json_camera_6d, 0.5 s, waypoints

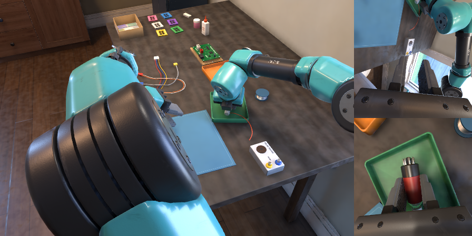R 184 -53 1035, 18 29 94, 96 15 -23, 27. L -12 -7 728, 71 15 68, 52 -77 -38, 24. Camera 708, -4 -73 -69
{"right": {"position": [0.184, -0.053, 1.035], "rotation": [0.212, -0.945, 0.250, 0.961, 0.154, -0.231], "gripper": 0.027}, "left": {"position": [-0.012, -0.007, 0.728], "rotation": [-0.466, -0.625, 0.626, 0.522, -0.765, -0.376], "gripper": 0.024}}

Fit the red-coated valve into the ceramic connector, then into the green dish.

{"right": {"position": [0.184, -0.051, 1.036], "rotation": [0.215, -0.944, 0.249, 0.960, 0.156, -0.233], "gripper": 0.046}, "left": {"position": [-0.012, -0.007, 0.728], "rotation": [-0.465, -0.625, 0.627, 0.522, -0.766, -0.376], "gripper": 0.024}}
